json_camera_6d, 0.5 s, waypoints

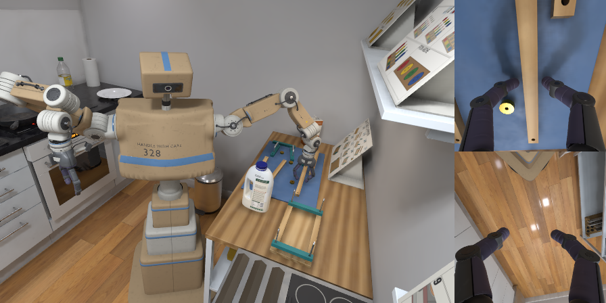R -525 117 886, -7 87 49, 74 38 -56, 62, tips 0 -40 146, 0 39 147. L 409 149 1430, -8 86 50, 92 26 -31, 33, tips 0 25 146, 0 -24 147. Base. Camera 837, 7 -86 -50
{"right": {"position": [-0.525, 0.117, 0.886], "rotation": [0.673, -0.322, 0.666, 0.736, 0.381, -0.560], "gripper": 0.062, "thumb": [0.000, -0.040, 0.146], "index": [0.000, 0.039, 0.147]}, "left": {"position": [0.409, 0.149, 1.430], "rotation": [0.396, -0.432, 0.810, 0.915, 0.258, -0.309], "gripper": 0.033, "thumb": [0.000, 0.025, 0.146], "index": [0.000, -0.024, 0.147]}, "base": [0.000, 0.000, 0.000]}

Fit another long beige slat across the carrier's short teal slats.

{"right": {"position": [-0.526, 0.117, 0.886], "rotation": [0.673, -0.322, 0.666, 0.736, 0.381, -0.559], "gripper": 0.063, "thumb": [0.000, -0.040, 0.146], "index": [0.000, 0.040, 0.147]}, "left": {"position": [0.409, 0.149, 1.430], "rotation": [0.387, -0.435, 0.813, 0.919, 0.252, -0.303], "gripper": 0.023, "thumb": [0.000, 0.020, 0.146], "index": [0.000, -0.019, 0.147]}, "base": [0.000, 0.000, 0.000]}
